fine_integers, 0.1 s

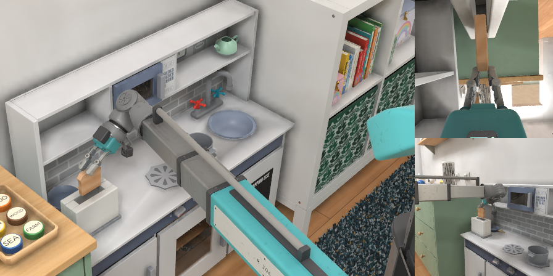R 580 -530 197, 57 60 -56, -72 70 1, 13. Camera 406 808 1326, -7 -79 -61, -100 5 5
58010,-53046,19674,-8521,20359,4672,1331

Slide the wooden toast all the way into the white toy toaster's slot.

58102,-52908,19683,-8507,20361,4668,947
